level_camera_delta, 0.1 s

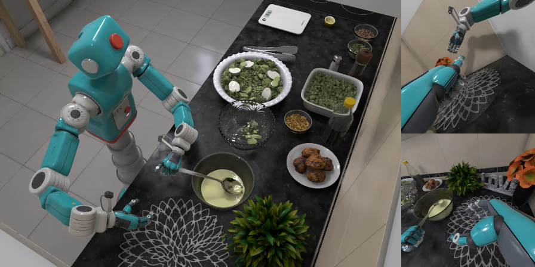R -190 836 350, 41 50 76, 79 23 -58, 41, tips 10 6 82, 14 56 82, 3 56 82, -8 56 81, -18 58 72. L -167 947 499, -48 73 -48, 5 57 82, 0, tips 36 -66 52, 16 -31 37, 3 -30 35, -9 -28 31, -20 -28 31. Camera 1936, -4 82 58, 100 4 0

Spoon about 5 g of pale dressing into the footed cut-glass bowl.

R500500500500500500501t500500500i500499500r500500500 L500500500t500500500i500499499m500499499r500499498l500499499
